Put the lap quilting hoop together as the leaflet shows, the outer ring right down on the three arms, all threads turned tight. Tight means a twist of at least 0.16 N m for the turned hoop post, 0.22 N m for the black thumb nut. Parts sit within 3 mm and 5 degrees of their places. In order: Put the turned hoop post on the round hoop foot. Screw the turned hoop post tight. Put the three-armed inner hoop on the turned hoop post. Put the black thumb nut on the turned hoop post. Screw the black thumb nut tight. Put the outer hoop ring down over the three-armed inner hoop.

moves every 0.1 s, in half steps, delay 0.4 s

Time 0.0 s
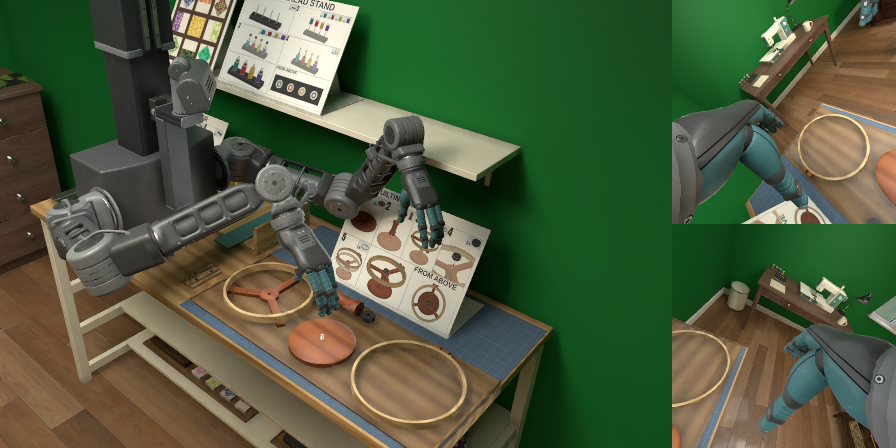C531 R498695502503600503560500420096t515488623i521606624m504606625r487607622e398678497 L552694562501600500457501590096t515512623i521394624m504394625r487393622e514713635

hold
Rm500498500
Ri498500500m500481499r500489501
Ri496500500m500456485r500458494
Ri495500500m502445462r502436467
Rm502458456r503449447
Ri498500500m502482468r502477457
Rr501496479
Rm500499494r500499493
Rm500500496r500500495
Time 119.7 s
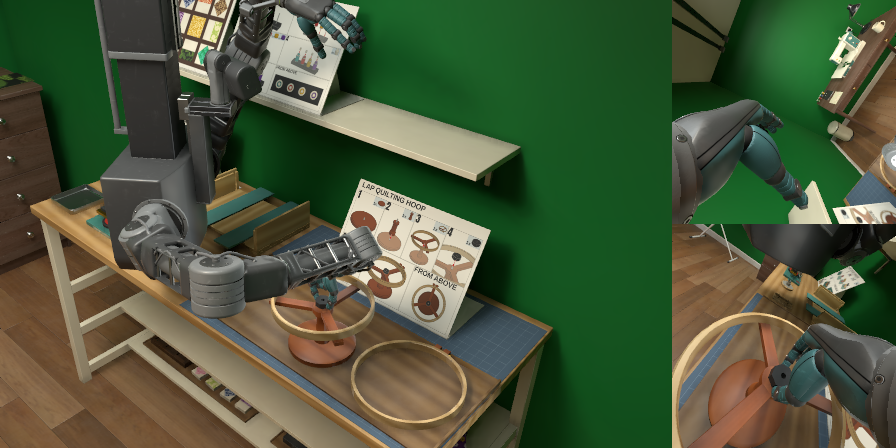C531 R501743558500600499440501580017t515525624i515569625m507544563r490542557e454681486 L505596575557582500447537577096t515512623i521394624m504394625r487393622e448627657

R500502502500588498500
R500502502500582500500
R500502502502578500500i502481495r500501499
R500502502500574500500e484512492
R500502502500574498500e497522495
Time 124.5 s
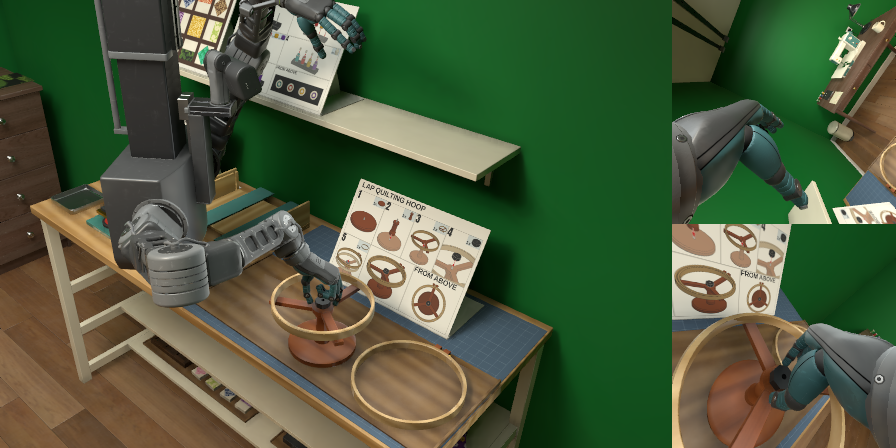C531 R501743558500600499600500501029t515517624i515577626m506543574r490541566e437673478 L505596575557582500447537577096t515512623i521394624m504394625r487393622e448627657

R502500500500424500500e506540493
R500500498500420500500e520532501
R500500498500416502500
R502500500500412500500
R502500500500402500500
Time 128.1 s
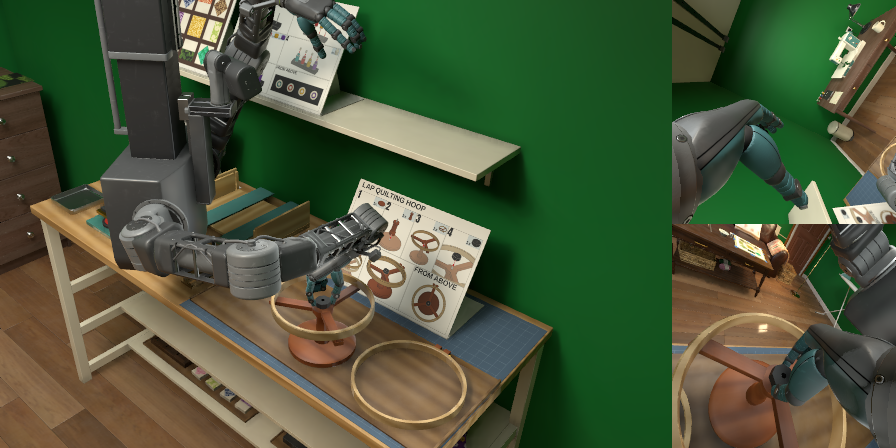C531 R501743558500600500401500483015t516526624i515570625m507543569r490541561e468682501 L505596575557582500447537577096t515512623i521394624m504394625r487393622e447627657

R500506502500600500500m500501498r500501499e436506444
R500506502500600498500
R500506502500600498500e423504447
R500508502502600499500
R500508502500598498500
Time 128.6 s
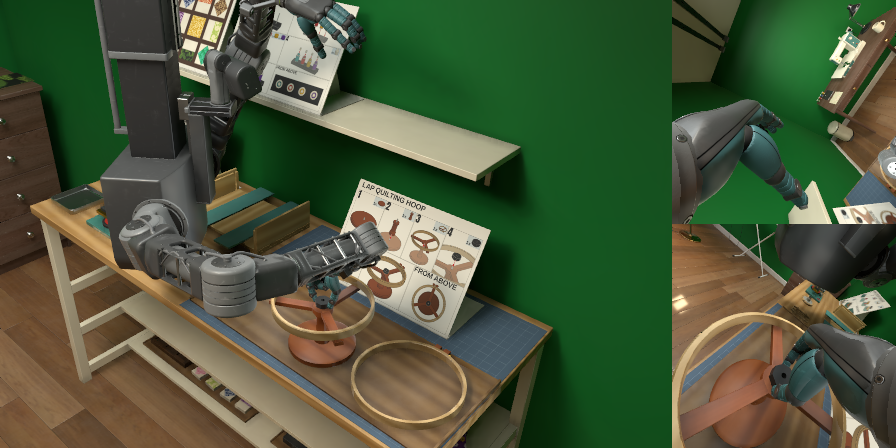C531 R501744558500600500422500563015t516526624i515569625m507543565r490542557e457684488 L505596575557582500447537577096t515512623i521394624m504394625r487393622e448627657

R500508502500594498500e430500468
R500508502500590498500
R502508500500584498500
R502508500500578498500
R502508500500576498500t510540483i506462482m500501499r500501499e480514491
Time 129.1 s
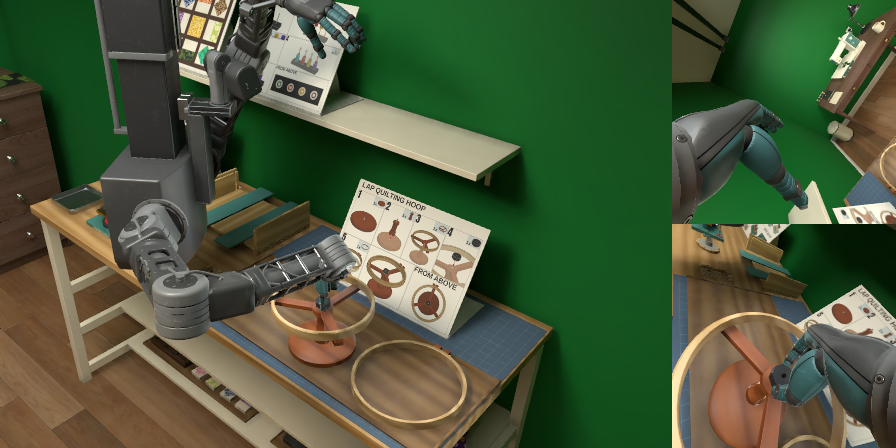C531 R501744558500600499501501600016t515526624i515569625m507544563r490542557e438685475 L505596575557582500447537577096t515512623i521394624m504394625r487393622e448627657

R504508499499578498500e497524495
R505508497499580498500t516540483i505463483e511528499
R505508495500562498500e514522502
R503506495500532498500t521540483e510512502
hold
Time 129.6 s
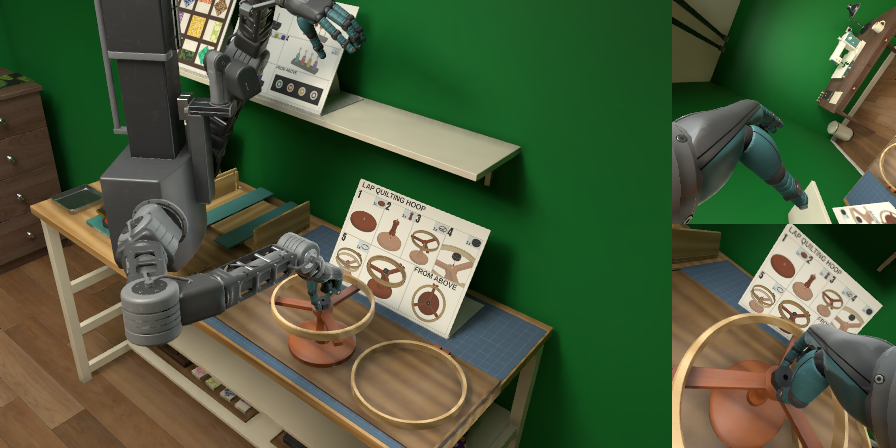C531 R500744558500600500568500573015t506526623i517567625m507545563r490543556e427685471 L505596575557582500447537577096t515512623i521394624m504394625r487393622e447627657

Rt523541482
Rt522540484i503465484
Rt512520496i500483495
R503506495498504501500t499500500i499500500
Rt500498500i500502500
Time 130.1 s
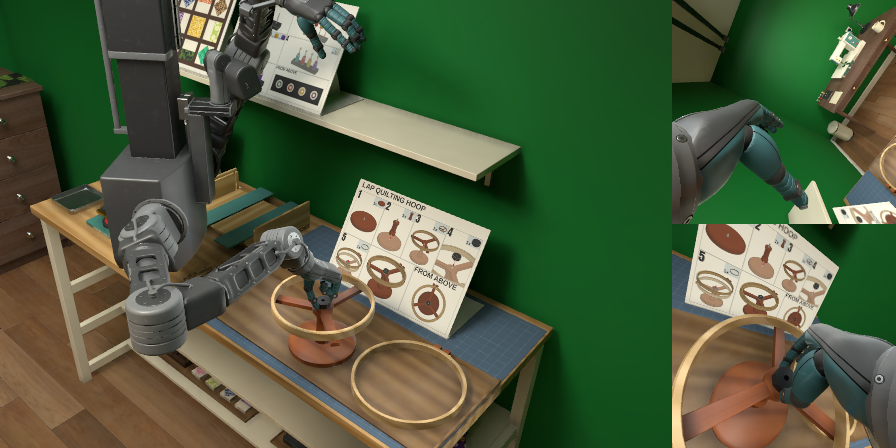C531 R501744559500600501591499540015t503526623i518566625m507545562r490543556e429690471 L505596575557582500447537577096t515512623i521394624m504394625r487393622e448627657

R501506494t500496500i500504500
R500498494t505487500i499512500m500499503r500499503
R499486498498500500500t510483500i498520500m500498507r500497506
R500478500t510489501i497520500m500498507r500497507
R500474500t507496501i498505500m500499507r500498506
R500480500t503501501i498497500m500500505r500500504
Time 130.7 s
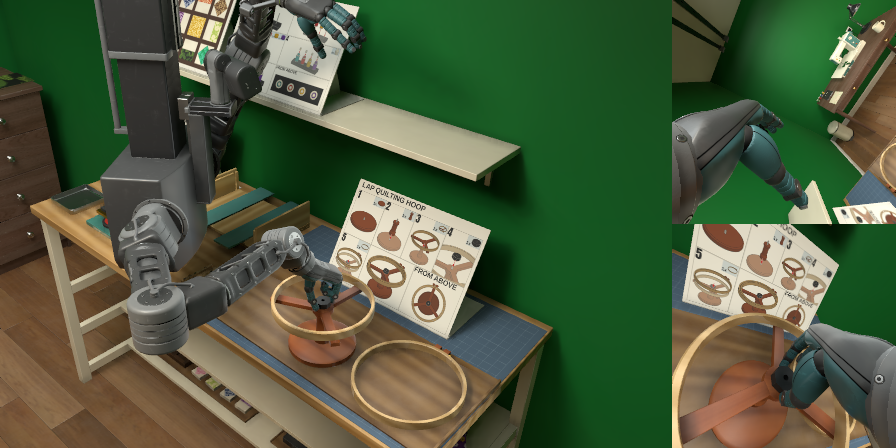C531 R501744558500600501592500539019t502523623i519569625m507545562r490543556e430689471 L505596575557582500447537577096t515512623i521394624m504394625r487393622e448627657

Rt502502500i499494500r500500503
Rm500500502
hold
Rt501500500i500499500
R502490500t500504500i500495500
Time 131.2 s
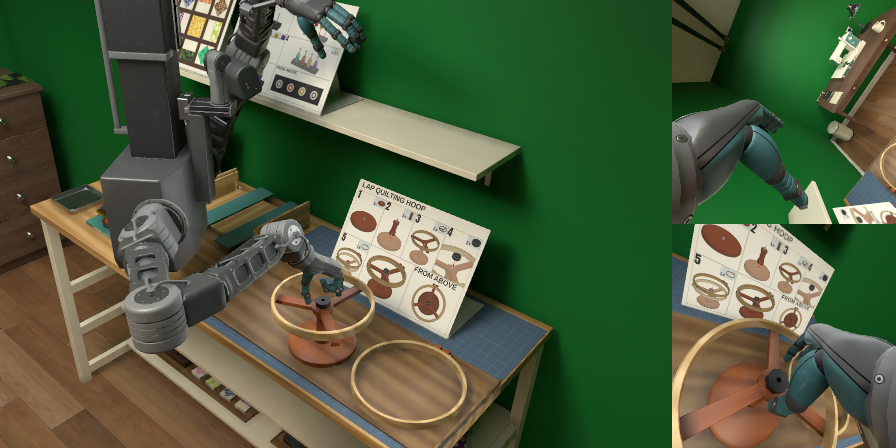C531 R501739558500600500592500539040t513509624i515586625m507543572r490540564e429688471 L505596575557582500447537577096t515512623i521394624m504394625r487393622e448627657

R504474499t500505500
R521458497498498500500i500495500
R545452495496494499500t500504500i500496500
R572460493494490499500i500496500
R593470491492490498500t502517498i502483497m500500498r500500498e554470530
R601482491492488500500t501506500i501493499m500501500r499500500e560472534
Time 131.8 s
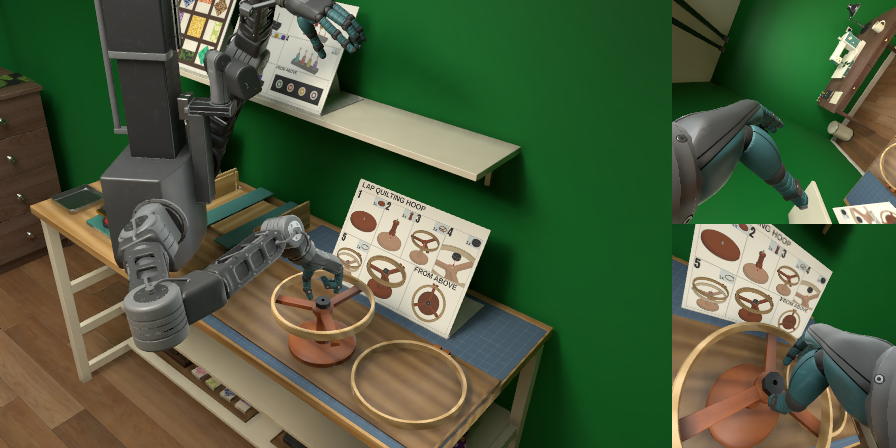C531 R502736558500600500592500539032t515514624i515579625m507543574r490540566e429688472 L505596575557582500447537577096t515512623i521394624m504394625r487393622e448627657

R601488491490488498500t500498501i500504501r500500501e559480536
R598508490490488498500t499492501e557492535
R591532490490488498500i499507501e555502535
R584554493492488498500e552514532
R581566492493488496500e549516533
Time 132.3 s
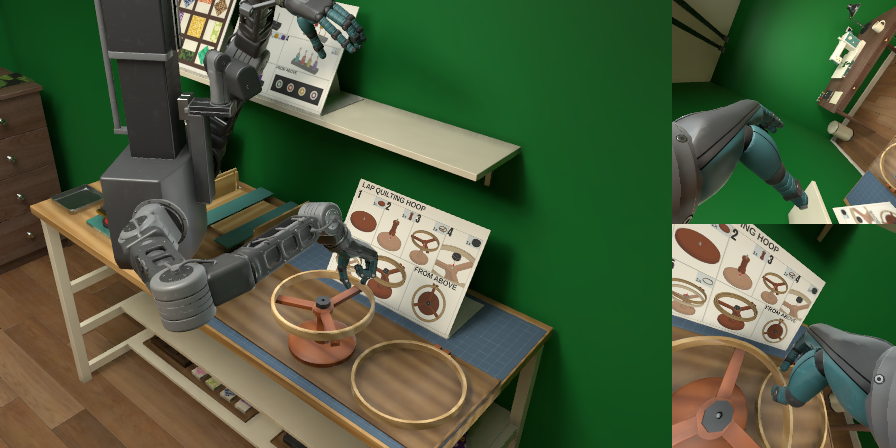C531 R523728556501600494588503548015t516525623i516567624m507543573r490540565e440681477 L505596575557582500447537577096t515512623i521394624m504394625r487393622e447627657

R579572491491488496500
R579572491491486496500
R581572492490486498500
R581572492490488498500
R580570494490488498500
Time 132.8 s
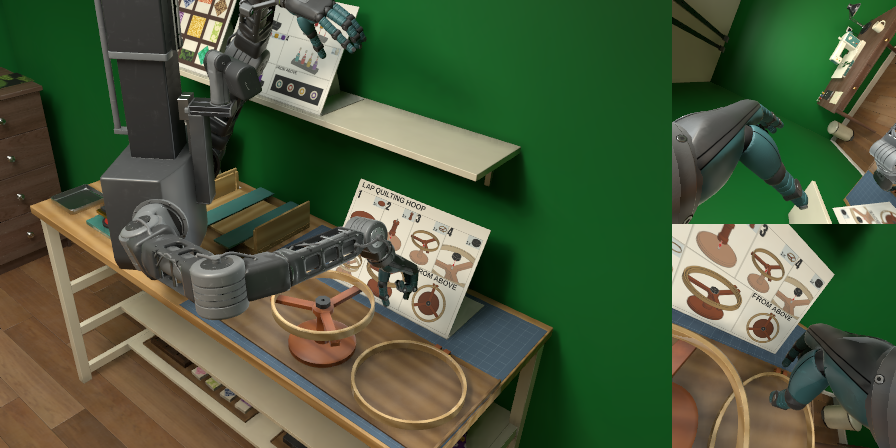C531 R546739553504599486582505557027t515518624i515576626m507544574r490540566e455682487 L505596575557582500447537577096t515512623i521394624m504394625r487393622e447627657

R578568493493488496500
R566560494493490496500e540536554
R549544494495492497500
R528526497
R511512497
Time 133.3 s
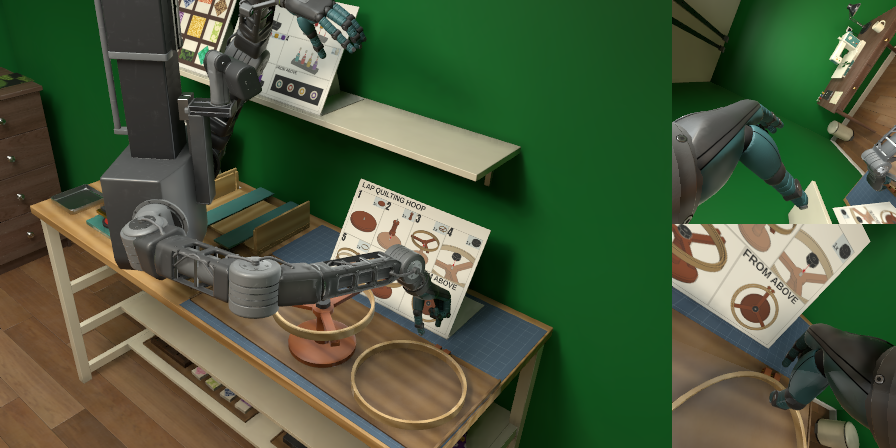C531 R568757551507597478575509566027t515518624i515576626m507544574r490540566e469691499 L505596575557582500447537577096t515512623i521394624m504394625r487393622e447627657

hold
R500500500
hold
hold
R500522498t500505500i500494500
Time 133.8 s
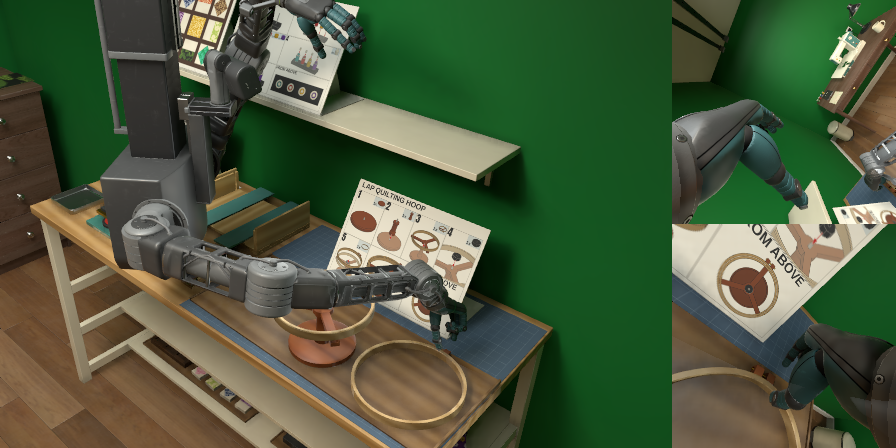C531 R577765549509597476572510569027t515518624i515576626m507544574r490540566e476698509 L505596575557582500447537577096t515512623i521394624m504394625r487393622e448627657

R500542498
R500548500t500505500i500494500
R500534500t500504500i500494500
R500518500t500504500i500494500
R500506498i500494500
Rt500504500i500493500
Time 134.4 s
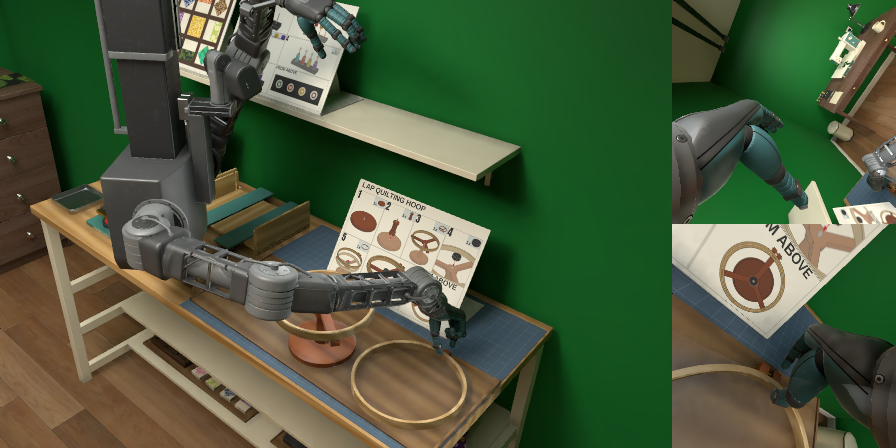C531 R577771549509597476572510569021t515522624i515571626m507544574r490540566e476700509 L505596575557582500447537577096t515512623i521394624m504394625r487393622e448627657

Rt500504500i501493500
Rt500504500i500499499
Rt500506498i501491497r500500499
Rt501517495i503480493m500499498r500500497
Rt503527490i506470487m500500497
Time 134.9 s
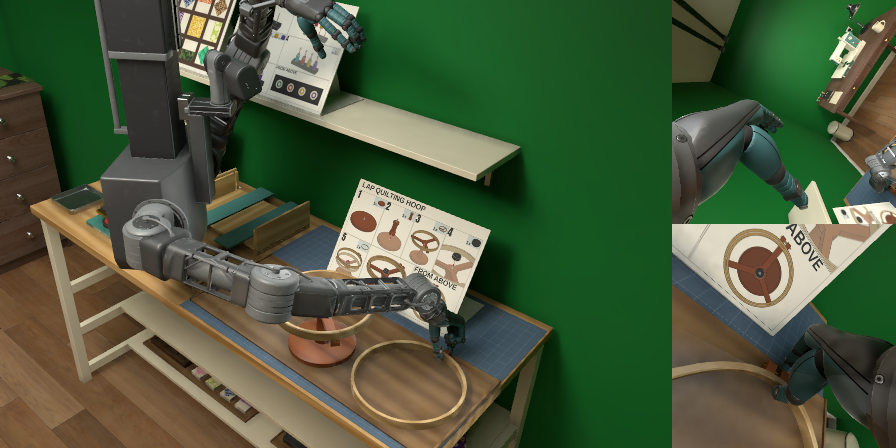C531 R577774549510597476572510569012t515527624i515563626m507544574r490540566e476703510 L505596575557582500447537577096t515512623i521394624m504394625r487393622e448627657

Rt503530488i506470486m500500497r500500497
Rt503531488i506470486m500500497r500500497
R500498500m500500497r500500497
R500488500m500500497r500500497
R500476500m500500497r500500497
R502460500e502476499
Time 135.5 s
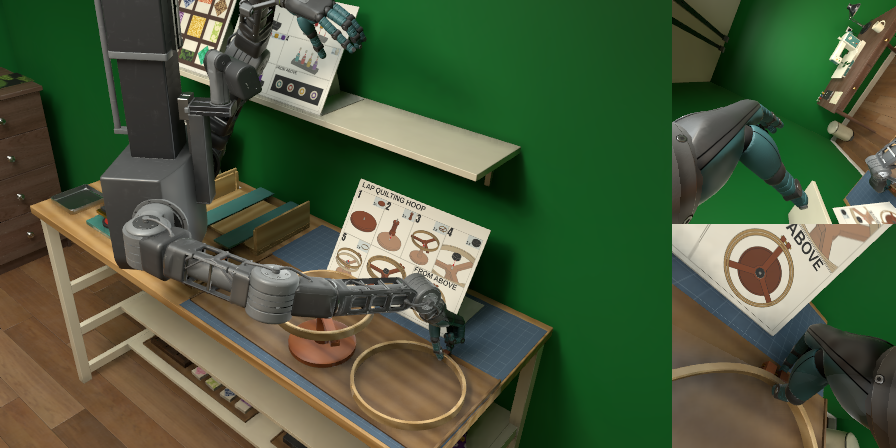C531 R577774549510597476572510569009t515528624i515560625m507544571r490540563e476703510 L505596575557582500447537577096t515512623i521394624m504394625r487393622e448627657

R504448499m500500497r500501498
R512444493
R520448485t503532487m500500497r500501498
R532452479500502500500
R537450476
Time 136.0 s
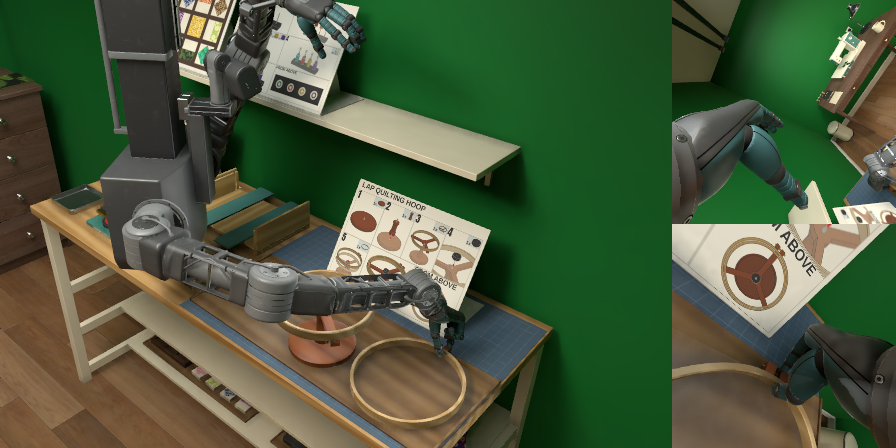C531 R577770549510597476572510568009t516528624i516560625m507544567r490540559e476700509 L505596575557582500447537577096t515512623i521394624m504394625r487393622e448627657

R530444481500502498500m500501499r500502499
R518432488
R508422494500502498500e497466503
R501418496e496462501
R500416498500502500500e493460502
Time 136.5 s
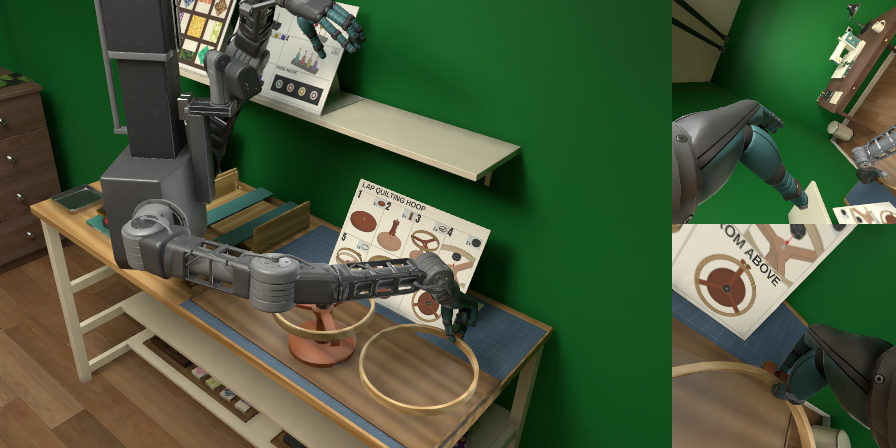C531 R583757545510597476573509568009t516528624i516560625m507544564r490541556e477697512 L505596575557582500447537577096t515512623i521394624m504394625r487393622e447627657

R500418498502502500500e497464505 Le500502498
R498422501502502499500e497464505
R489430503
R469448515
R448472526500502500500
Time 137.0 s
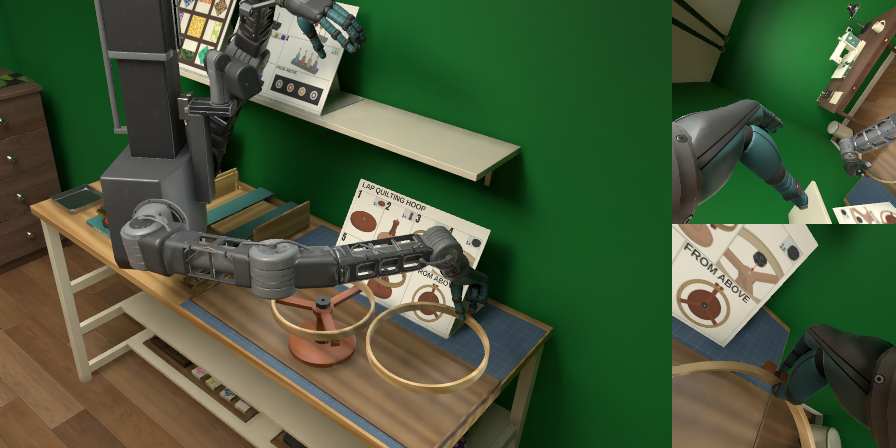C531 R585737543512597477574507567010t516528624i516560625m507545563r490543556e477689514 L505596575557582500447537577096t515512623i521394624m504394625r487393622e448627657

R431490534500502498500
R422498540502502499500
R419500543502502499500e457480450
R419502543502502499500e459480457
R419502541502502500500e464484464
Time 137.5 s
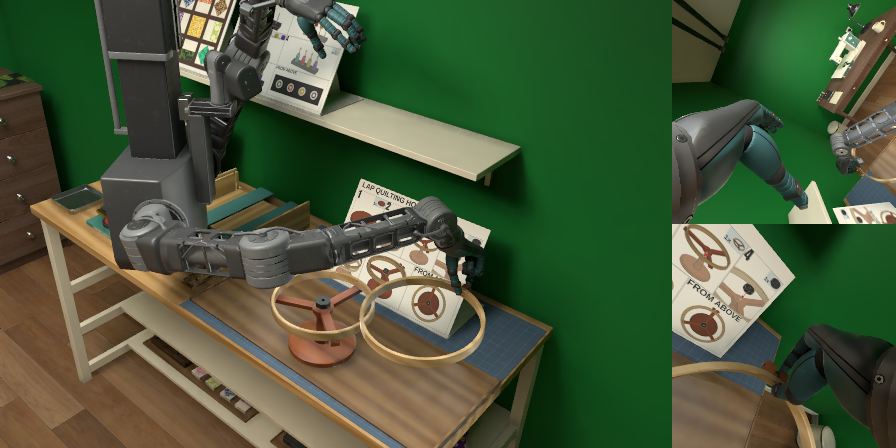C531 R580721546513597478575505566010t516528624i516560625m507545563r490543556e473681509 L505596575557582500447537577096t515512623i521394624m504394625r487393622e447627657

R422502540502502500500e468488471
R426500539502502500500e471488476
R429500538502502500500e476488481
R431498536502502500500
R433498537
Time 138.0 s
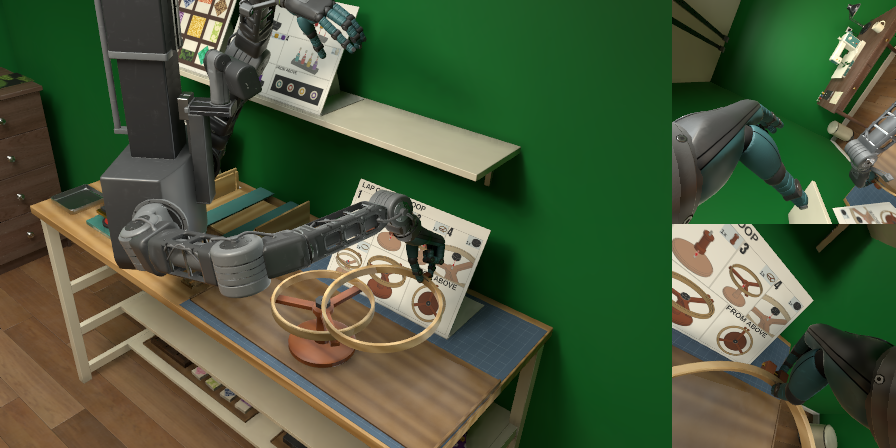C531 R559721557515597480576502565010t516528624i516560625m507545563r490543556e463677496 L505596575557582500447537577096t515512623i521394624m504394625r487393622e448627657

R433498537500502498500
R431498536
R433500535502502500500e485488492
R441502530502502500500e489488495
R460504521e494492499
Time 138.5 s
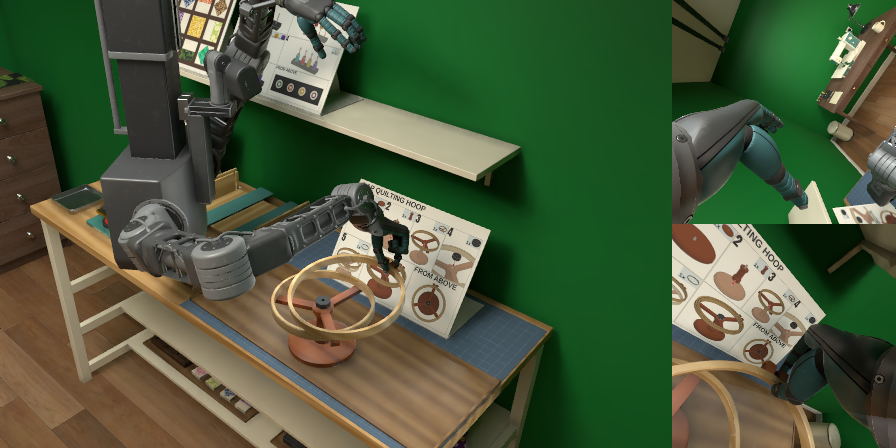C531 R540721567516597482577500563010t516528624i516560625m507545563r490543556e456674491 L505596575557582500447537577096t515512623i521394624m504394625r487393622e448627657

R478506513
R492504506
hold
R500500500
hold
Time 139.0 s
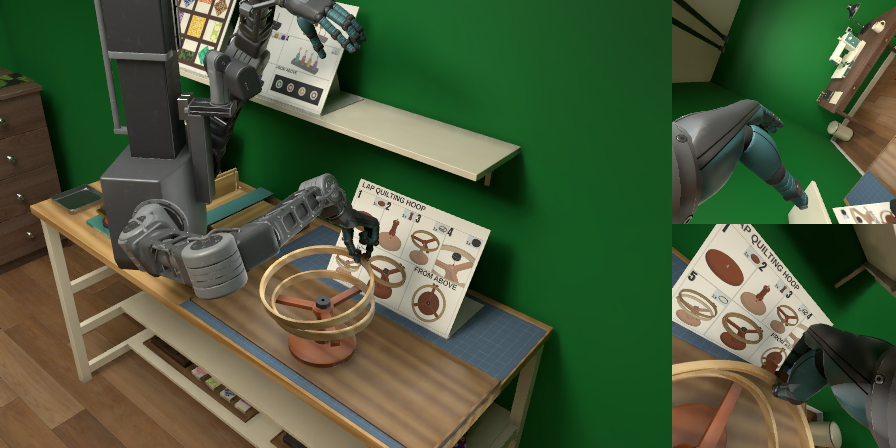C531 R524721575517597482578497562010t516528624i516560625m507545563r490543556e453672489 L505596575557582500447537577096t515512623i521394624m504394625r487393622e448627657

R500502500
R502508500500496500500
R504516501500494500500
R504524501500496500500
R505526503500498500500t501532487
R507522506500498500500
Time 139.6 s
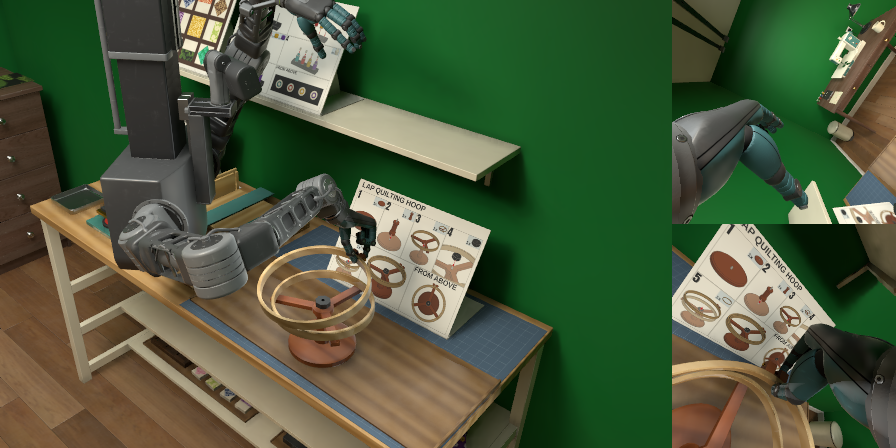C531 R523722576517597482578498562010t516528624i516560625m507545563r490543556e453672489 L505596575557582500447537577096t515512623i521394624m504394625r487393622e448627657

R509518506
R512512509
R514508512
R512510509498500501500
R509516506497500503500
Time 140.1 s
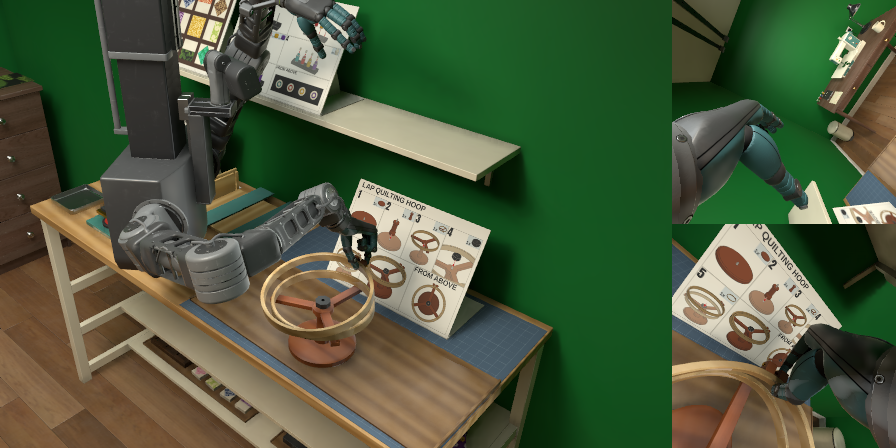C531 R524728577518597484576497565010t516528624i516560625m507545563r490543556e454675489 L505596575557582500447537577096t515512623i521394624m504394625r487393622e448627657

R507522506497500505500
R505524503494500507500
R505526503494500507500e514496516
R503526503494500507500
R503522503494500507500
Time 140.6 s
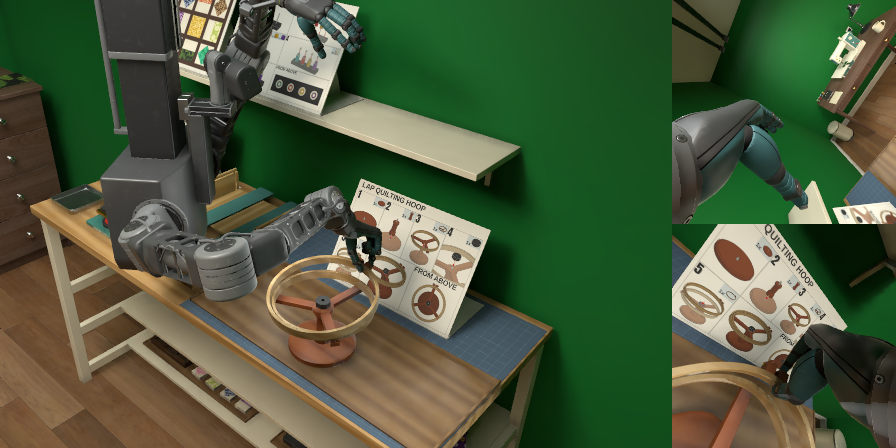C531 R527731579517597482576498565010t515528624i516560625m507545563r490543556e458675492 L505596575557582500447537577096t515512623i521394624m504394625r487393622e448627657

R501518502
R502510500
hold
hold
hold
